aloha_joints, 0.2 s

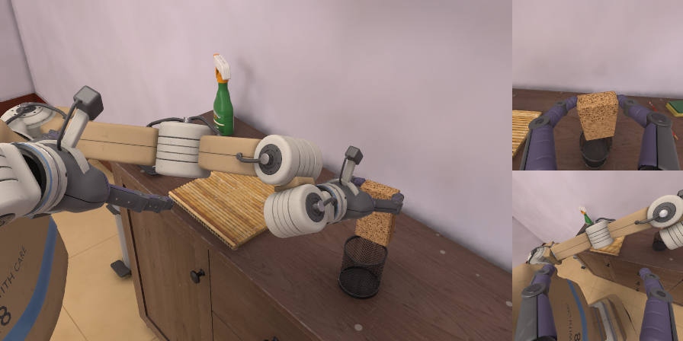R joints 124 29 -51 113 -64 27 -119, 278 9 411, 9 84 -53, 88 -32 -36, 126, tips 0 -74 146, 0 74 147. L joints 95 -8 -56 35 -71 -98 -123, 652 228 237, 64 69 -34, 75 -66 8, 56, tips 0 36 146, 0 -36 146. Torso joints 377. Camera 461 -429 729, -3 82 -57, 100 5 2
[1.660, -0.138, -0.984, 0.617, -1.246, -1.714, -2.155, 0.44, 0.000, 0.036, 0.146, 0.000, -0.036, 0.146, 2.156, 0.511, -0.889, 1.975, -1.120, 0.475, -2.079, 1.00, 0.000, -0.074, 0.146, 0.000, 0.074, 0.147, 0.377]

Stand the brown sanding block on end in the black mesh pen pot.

[1.645, -0.167, -1.002, 0.600, -1.264, -1.736, -2.176, 0.33, 0.000, 0.008, 0.138, 0.000, 0.004, 0.132, 2.156, 0.512, -0.889, 1.976, -1.120, 0.474, -2.079, 1.00, 0.000, -0.074, 0.146, 0.000, 0.074, 0.147, 0.377]
